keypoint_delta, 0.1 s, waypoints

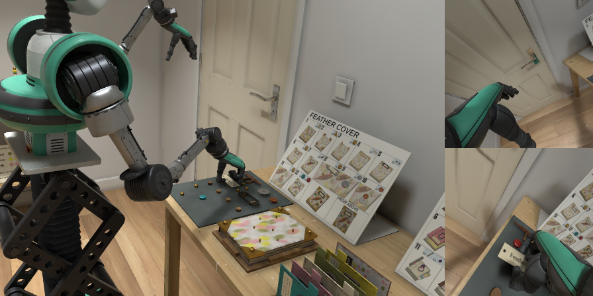R 67 646 1268, -2 100 0, 87 2 49, 17, tips 17 24 107, 17 68 108, 6 43 74, -9 41 66, -21 39 59. L -141 268 1569, 0 100 0, -81 0 -58, 96, tips 15 12 123, 21 -106 124, 4 -106 125, -13 -107 122, -28 -104 102. Base. Camera 651, 2 38 93, 100 -7 0

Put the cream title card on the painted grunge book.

R499500499515501508489500494t501514494i502487493m500500497r499500498l501500497 L500500500500501499500501499 B500500501
